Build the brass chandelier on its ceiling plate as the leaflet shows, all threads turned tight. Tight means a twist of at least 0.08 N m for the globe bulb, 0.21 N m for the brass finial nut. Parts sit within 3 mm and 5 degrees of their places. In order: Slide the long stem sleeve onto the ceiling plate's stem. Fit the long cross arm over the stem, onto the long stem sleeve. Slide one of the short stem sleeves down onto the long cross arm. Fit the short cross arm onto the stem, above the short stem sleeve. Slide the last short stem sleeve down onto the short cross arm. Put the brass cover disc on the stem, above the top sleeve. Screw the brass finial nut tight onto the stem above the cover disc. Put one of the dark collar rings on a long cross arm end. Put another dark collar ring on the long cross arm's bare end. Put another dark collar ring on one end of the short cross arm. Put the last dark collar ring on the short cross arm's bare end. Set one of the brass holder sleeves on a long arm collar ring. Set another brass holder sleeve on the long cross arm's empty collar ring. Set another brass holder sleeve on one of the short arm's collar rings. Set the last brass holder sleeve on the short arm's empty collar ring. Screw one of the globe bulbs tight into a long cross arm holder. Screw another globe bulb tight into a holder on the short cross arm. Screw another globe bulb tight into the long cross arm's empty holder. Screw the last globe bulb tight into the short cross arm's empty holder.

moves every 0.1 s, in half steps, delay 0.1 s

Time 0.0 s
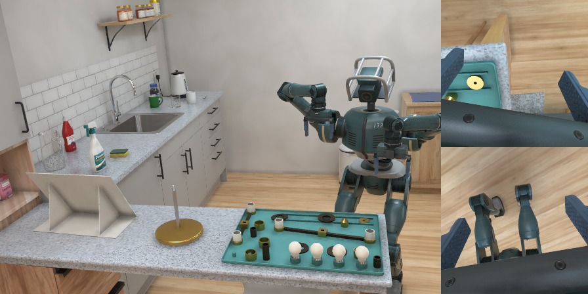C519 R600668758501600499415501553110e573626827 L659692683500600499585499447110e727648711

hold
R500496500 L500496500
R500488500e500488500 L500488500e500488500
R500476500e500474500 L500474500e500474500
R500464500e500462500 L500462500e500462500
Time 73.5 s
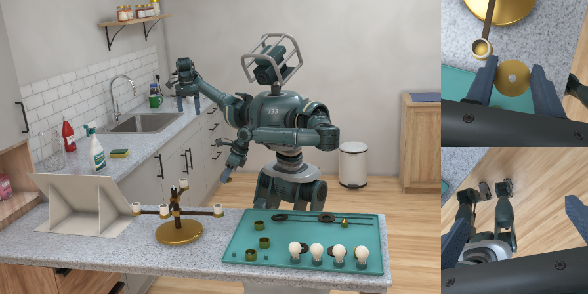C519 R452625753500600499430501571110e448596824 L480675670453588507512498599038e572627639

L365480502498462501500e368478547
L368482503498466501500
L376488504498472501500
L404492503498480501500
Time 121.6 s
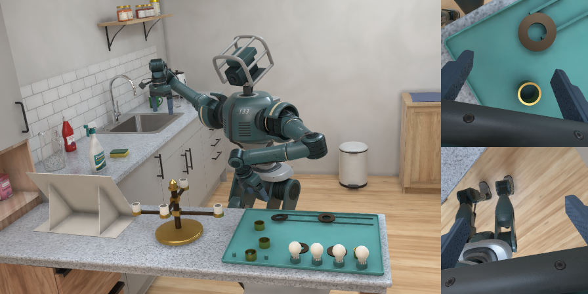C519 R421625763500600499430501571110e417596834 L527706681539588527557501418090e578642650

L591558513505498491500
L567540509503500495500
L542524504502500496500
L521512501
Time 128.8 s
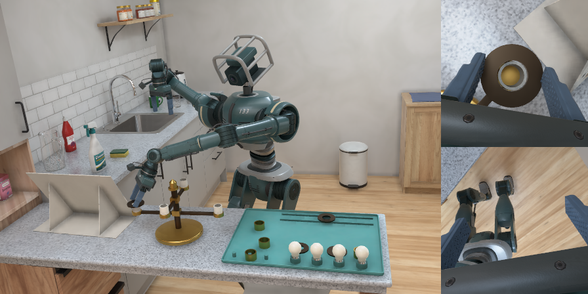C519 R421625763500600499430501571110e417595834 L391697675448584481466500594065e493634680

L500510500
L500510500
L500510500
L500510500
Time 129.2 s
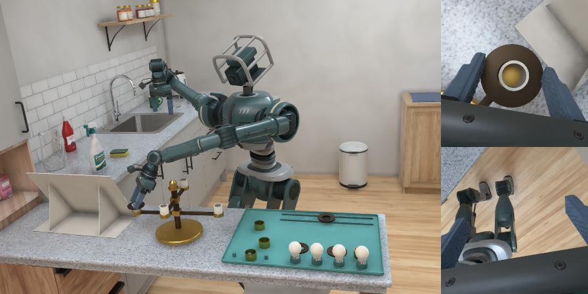C519 R421625763500600499430501571110e417595834 L391699675448584481466500594065e492635680

L500510500
L500512500
L500512500
L500512500
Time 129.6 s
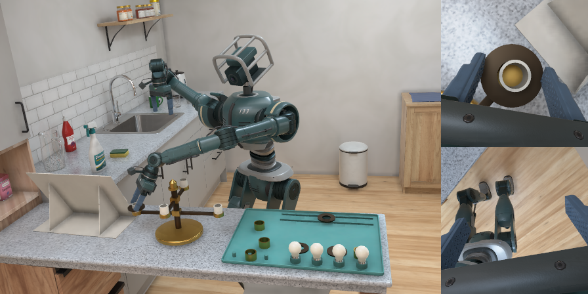C519 R421625763500600499430501571110e417595834 L391702675449584481466500594065e492637681

L500512500
L500512500
L500508500
hold
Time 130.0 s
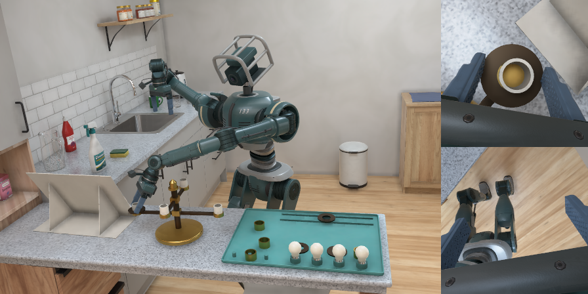C519 R421625763500600499430501571110e417595834 L391704675448584481466500594065e492638681

L500500500
hold
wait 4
L500500500500500500521
hold
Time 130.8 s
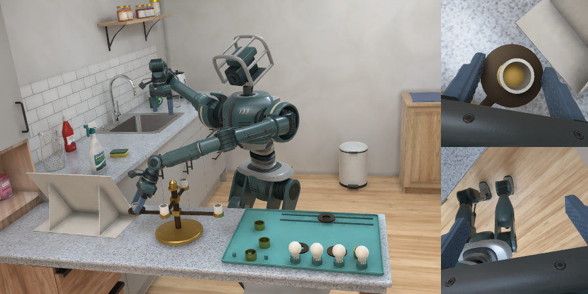C519 R421625763500600499430501571110e417595834 L391704675449584481466500594070e492638681

hold
hold
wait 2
L506490501
L517466502500498500500
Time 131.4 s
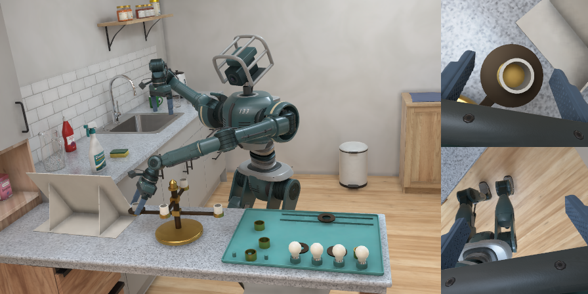C519 R421625763500600499430501571110e417595835 L391704675449584481466500594086e492637681

L526436497502496499500
L530406483502494499500
L537388470503492497500
L548386461505492496500
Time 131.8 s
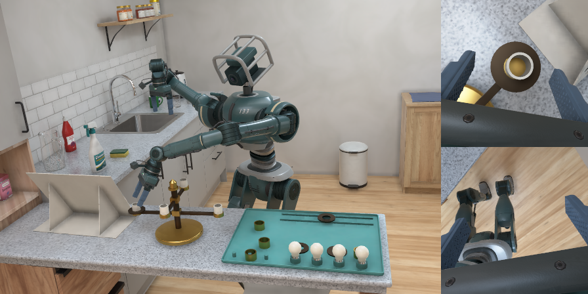C519 R421625763500600499430501571110e417596835 L397689673449584480463500593086e499625674

L563396454505490496504
L578410446505488496500
L594428441505486496500
L606450436503486495500
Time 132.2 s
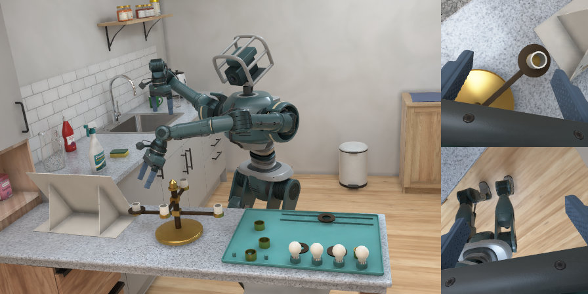C519 R421625764500600499430501571110e417596835 L411668663453586479456498590090e514613664

L614470437503484495500e599468457
L617488438503484495500e603476462
L621502439503482495500
L622516441503482495500
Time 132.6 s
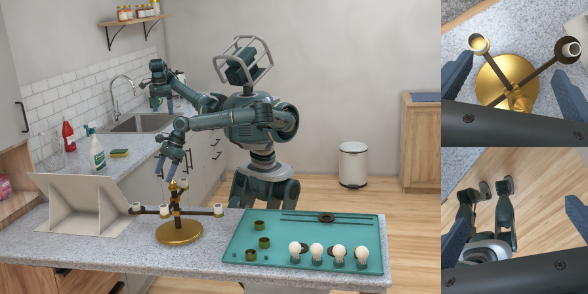C519 R421625764501600499430501571110e417596835 L435662650458587475446497584090e535608656

L622526444505482496500
L622534447505482493500
L621540449503482495500
L618546452503480495500e601526494
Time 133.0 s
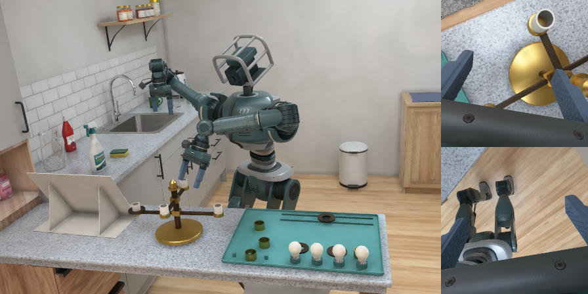C519 R421625763500600499430501571110e417596835 L460668639464589473435497576090e558613651

L618550455502480496500e599530501
L618554458502482496500e594534508
L618558460502482496500e595546512
L614558463502482496500e593548519
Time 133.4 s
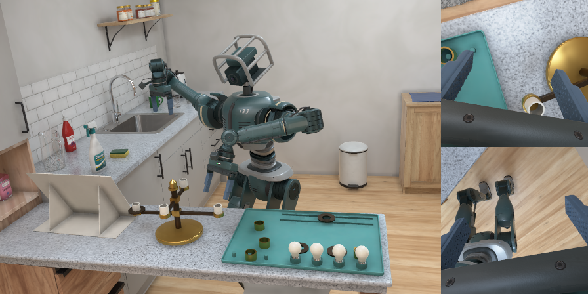C519 R421625763500600499430501571110e417596835 L485678630469590470425497567090e579620653

L614562466502482496500e587558524
L612564470500484497500e589564533
L615566473500484497500
L615566476500484497500
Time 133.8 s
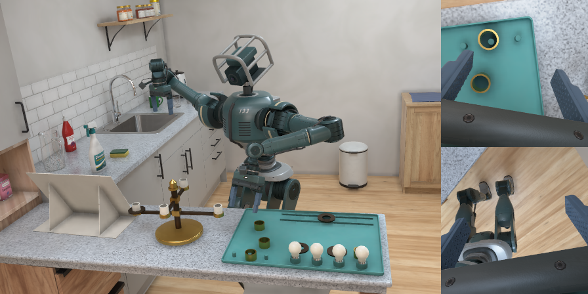C519 R421625763500600499430501571110e417595835 L509692623475591467418498557090e598633660

L613568480500484497500
L614570484499486498500
L613568490499488498500
L610566495499490498500
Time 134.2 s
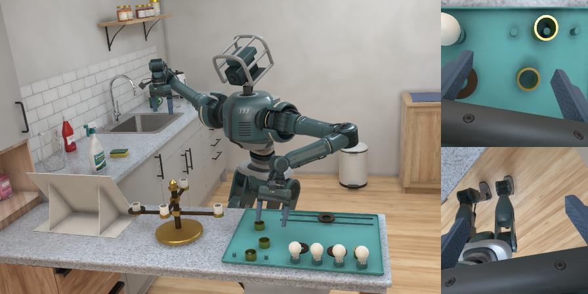C519 R421625763500600499430501571110e417595835 L534706619479591465412499548090e613642672

L594556498499490498500
L568542501
L541524503502496499500
L520512502
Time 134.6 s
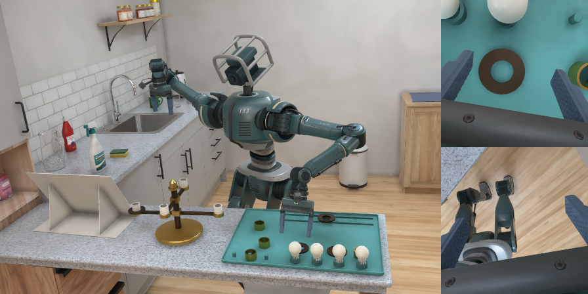C519 R421625763500600499430501571110e417595835 L551717620482591463410500543090e620644681

L507504499
L503502500
hold
L500500500
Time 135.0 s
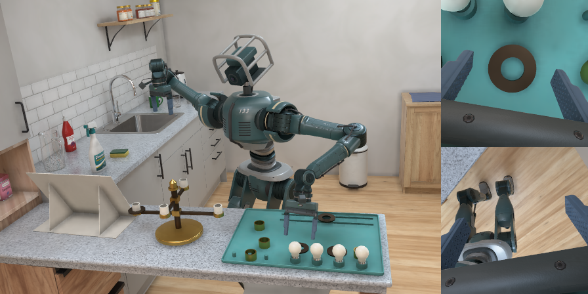C519 R421625763500600499430501571110e417595835 L553718620483592464409500542090e620645682

hold
L499510498
L497532500497500500500
L494548499e484484474
L494550499e480478470
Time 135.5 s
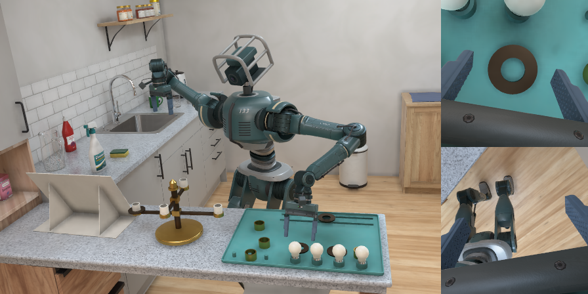C519 R421625764500600499430501571110e417596834 L553722620483591463409500542090e618643679

L497540500e481486474
L498526501e487492485
L498516501
hold
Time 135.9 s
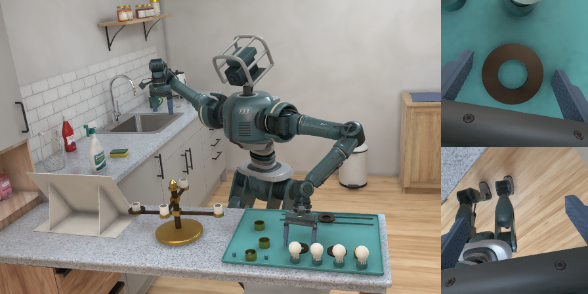C519 R421625763500600499430501571110e417595835 L552729620483591463409500542090e615641675

L500502500
hold
L500502500500500500469
hold
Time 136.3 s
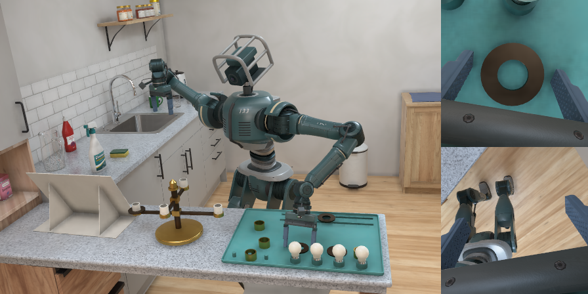C519 R421625764500600499430501571110e417595835 L552730620483591462409501542088e615641675

hold
hold
hold
hold
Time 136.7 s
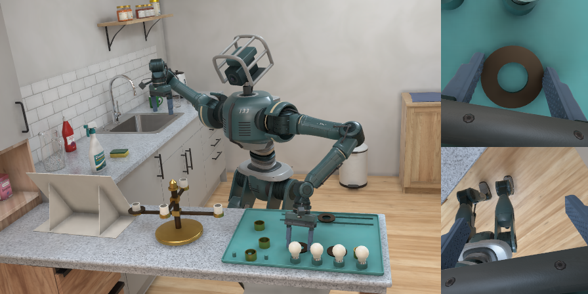C519 R421625764500600499430501571110e417595835 L552730620483591462409501542067e615641675

hold
L500502500500500500491
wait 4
L494474502500502500500
L485442507501504502500
L464410516501508502500
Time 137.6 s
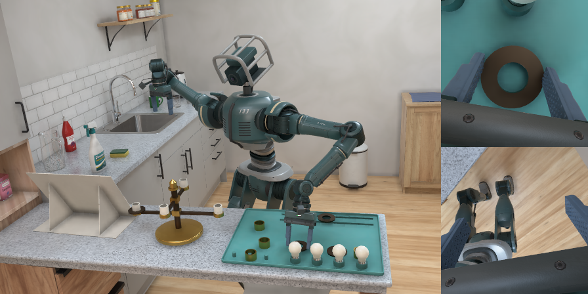C519 R421625763500600499430501571110e417595834 L550724620482591463410500543067e617641677

L445394527502512499500
L421396536502516499500
L406408543500516500500
L394420551500518500500
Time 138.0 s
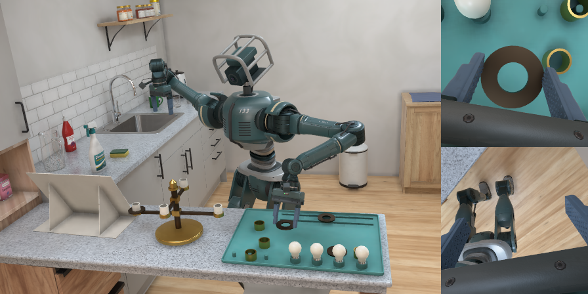C519 R421625763500600499430501571110e417595835 L535703627479591465415500552067e615640675

L390432555501520502500
L384448557503520500500
L379458558500520500500
L375472559500520500500e394470431
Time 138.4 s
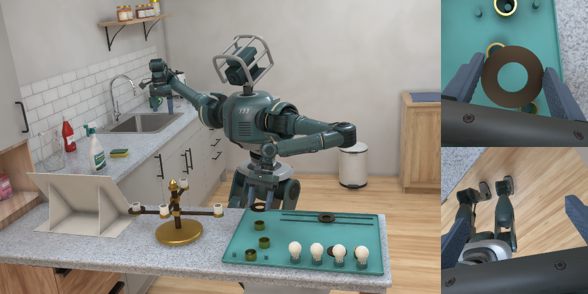C519 R421625763500600499430501571110e417595834 L511691639474591469423500564067e600636661

L375484562501518502500e382466439
L378500559501516502500
L386512557500514500500
L413518543500510500500
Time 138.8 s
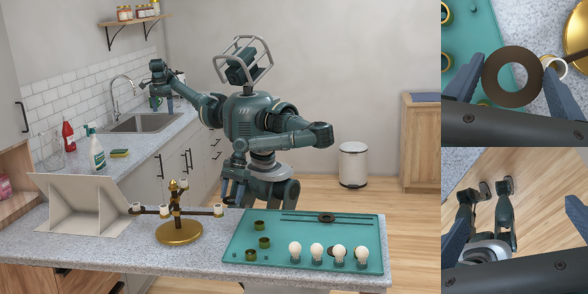C519 R421625763500600499430501571110e417595834 L486690651471592472431500572067e574631650

L443520529501506502500
L472514513
L489506506
hold
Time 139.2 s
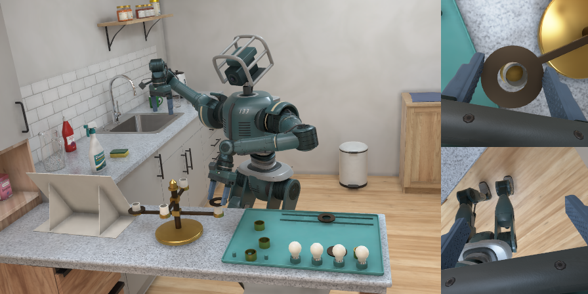C519 R421625763500600499430501571110e417595834 L478693655470591473433499574067e565632648

L498500501
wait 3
L500502500
L500506503
L500510503
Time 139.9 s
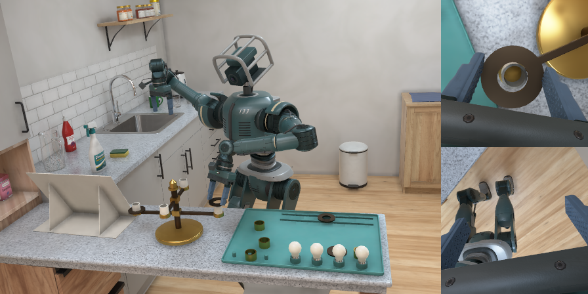C519 R421625763500600499430501571110e417595834 L477694655469591473433499574067e565632648

L498512504
L500512503
L500510503
L500510500
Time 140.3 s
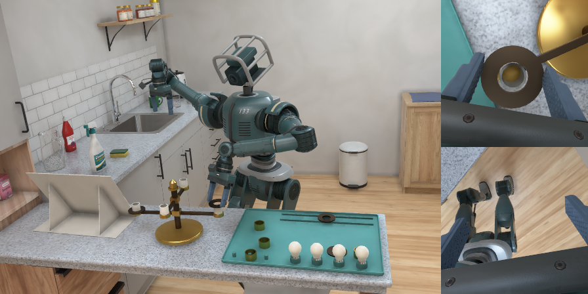C519 R421625763500600499430501571110e417595834 L477696656469591474433499574067e564633648

L500508500
L500508500
L500506500e496494501
L500506500
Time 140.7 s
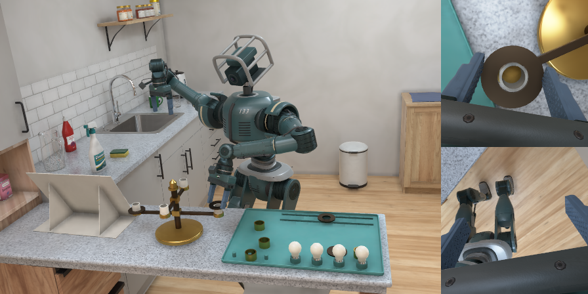C519 R421625763500600499430501571110e417596834 L477698656470592474433499574067e564633648

L500506500
L500510500
L500512500
L500512500
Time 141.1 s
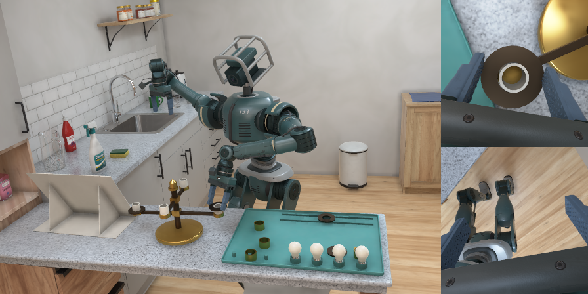C519 R421625763500600499430501571110e417596834 L477700656469591474433499574067e563633648

L500510500
L500510500
L500510500
L500512500
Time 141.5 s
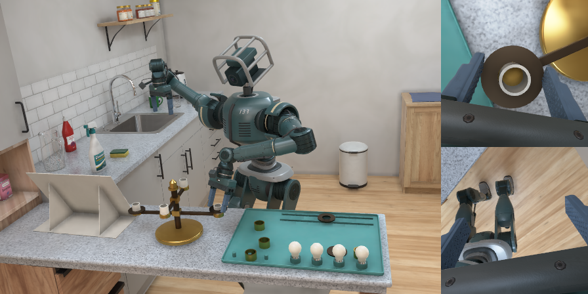C519 R421625763500600499430501571110e417596834 L477702656469591474433499574067e563634648

L500512500
L500512500
L500510500
L500508500
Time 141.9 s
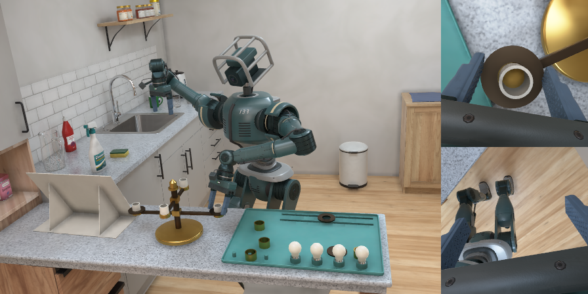C519 R421625763500600499430501571110e417596834 L477704656469592474433499574067e563636648

hold
hold
L500500500
hold
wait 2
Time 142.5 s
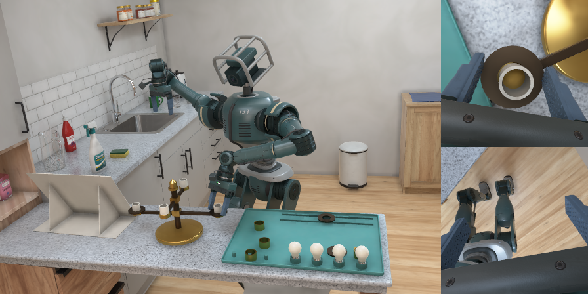C519 R421625764500600499430501571110e417596834 L477705656469591474433499574067e563636647

hold
hold
L500500500500500500519
hold
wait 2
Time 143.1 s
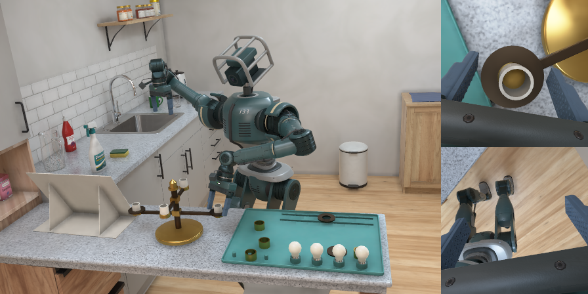C519 R421625763500600499430501571110e417596834 L477705656469591474433499574086e563636647

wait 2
L505490503499502498500
L516470510499504498500
L542460517499516493500
L586472520500536484500
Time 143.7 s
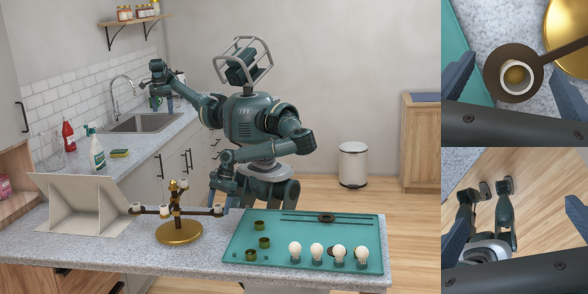C519 R420625763500600499430501571110e417596834 L479701657470592474435500576086e567634648

L617490520499558477504
L633504520501574473500
L633512520503584472500
L627514520504590473500
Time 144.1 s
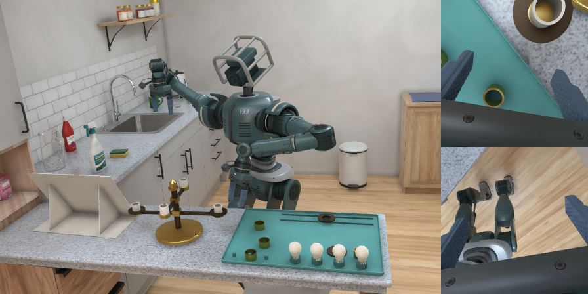C519 R421625763500600499430501571110e417596834 L504699662477596485474508596090e592636656

L622516519507594476500
L618516517510594481500
L615518517511594485500
L612518517515594490500e571524577
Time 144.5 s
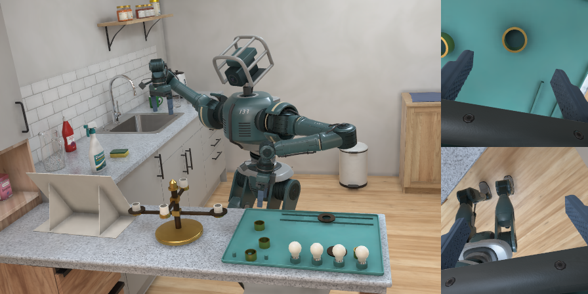C519 R421625763500600499430501571110e417596834 L529702665488599502540503591090e612640671

L612520517518594493500e558524574
L611520515519592498500e550520573
L616524516521592501500e544510573
L622526516524592504500e538506572
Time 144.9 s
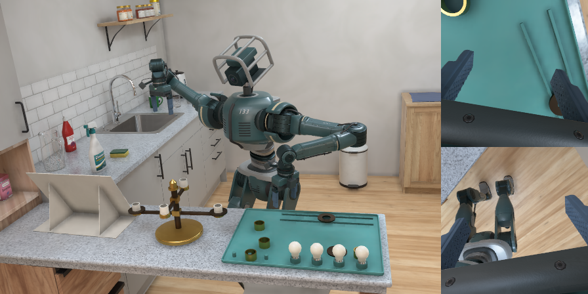C519 R421625763500600499430501571110e417596834 L552706669498598519589492546090e624644687

L629530515526588507500
L626532515525578508500
L617532513522564511500
L589528510516544507500e513492538
